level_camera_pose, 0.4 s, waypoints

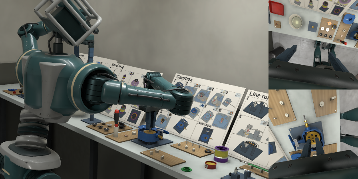R 97 532 1802, -1 100 1, -75 0 -66, 16. L -231 285 2043, 0 100 0, 64 0 -76, 110. Base. Camera 1416, 1 20 98, 100 -5 0
R524633701499600501425500434016 L442571761500600500564500424110 B500500500

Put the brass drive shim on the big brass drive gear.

R525634701499600501425500434012
